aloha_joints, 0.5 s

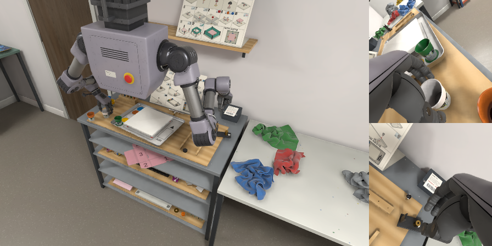R joints -13 22 131 16 -84 14, 381 -330 252, -9 0 -100, 100 0 -9, 21, tips 15 29 124, 22 65 125, 5 65 125, -11 40 66, -27 38 59. L joints -7 42 75 80 -84 -112, 274 470 54, 0 0 -100, 7 100 0, 60, tips 15 -9 124, 24 -85 125, 5 -85 125, -11 -40 66, -27 -38 59. Torso joints 737. Base. Camera -763 -566 1019, 73 30 -61, 39 -92 2
[-0.123, 0.728, 1.306, 1.393, -1.462, -1.962, 0.63, 0.015, -0.009, 0.124, 0.024, -0.085, 0.125, 0.005, -0.085, 0.125, -0.011, -0.040, 0.066, -0.027, -0.038, 0.059, -0.228, 0.387, 2.287, 0.275, -1.469, 0.252, 0.22, 0.015, 0.029, 0.124, 0.022, 0.065, 0.125, 0.005, 0.065, 0.125, -0.011, 0.040, 0.066, -0.027, 0.038, 0.059, 0.737, 0.000, 0.000, 0.000]

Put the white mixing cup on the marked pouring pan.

[-0.125, 0.728, 1.310, 1.391, -1.461, -1.959, 0.53, 0.015, -0.015, 0.124, 0.023, -0.080, 0.125, 0.005, -0.080, 0.125, -0.011, -0.040, 0.066, -0.027, -0.038, 0.059, -0.229, 0.389, 2.287, 0.277, -1.469, 0.253, 0.22, 0.015, 0.028, 0.124, 0.022, 0.066, 0.125, 0.005, 0.066, 0.125, -0.012, 0.040, 0.066, -0.027, 0.038, 0.059, 0.737, 0.000, 0.000, 0.000]
